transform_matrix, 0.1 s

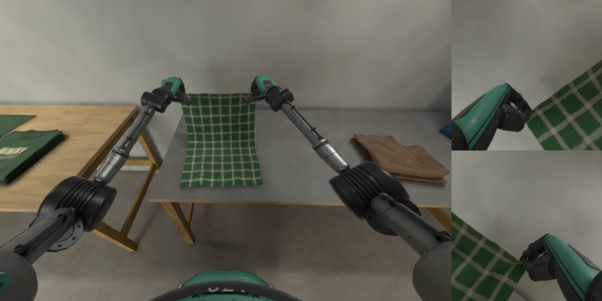R 786 -132 274, 69 12 -71, 70 12 71, 0, tips 16 49 121, 24 56 126, 4 53 125, -12 49 122, -28 51 109. L 776 197 271, 70 -8 -71, -71 8 -70, 0, tips 13 -48 121, 17 -57 125, 4 -55 123, -12 -52 122, -28 -54 109. Base. Head 0 42. Camera 108 0 577, 70 0 -71, 0 -100 0
right matrix: -0.170 0.699 0.694 0.786 0.985 0.118 0.123 -0.132 0.004 0.705 -0.709 0.274; gripper: 0.000; thumb: 0.016 0.049 0.121; index: 0.024 0.056 0.126; middle: 0.004 0.053 0.125; ring: -0.012 0.049 0.122; little: -0.028 0.051 0.109
left matrix: -0.109 -0.710 0.696 0.776 -0.994 0.078 -0.076 0.197 0.000 -0.700 -0.714 0.271; gripper: 0.000; thumb: 0.013 -0.048 0.121; index: 0.017 -0.057 0.125; middle: 0.004 -0.055 0.123; ring: -0.012 -0.052 0.122; little: -0.028 -0.054 0.109
base: 0.000 0.000 0.000
head: 0.001 0.733

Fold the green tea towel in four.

right matrix: -0.174 0.694 0.699 0.776 0.985 0.121 0.125 -0.133 0.002 0.710 -0.704 0.257; thumb: 0.020 0.076 0.105; index: 0.019 0.034 0.115; middle: 0.005 0.045 0.120; little: -0.027 0.051 0.109
left matrix: -0.092 -0.706 0.702 0.764 -0.996 0.066 -0.064 0.197 -0.001 -0.705 -0.709 0.255; thumb: 0.020 -0.074 0.105; index: 0.020 -0.037 0.116; middle: 0.005 -0.048 0.120
head: -0.001 0.733
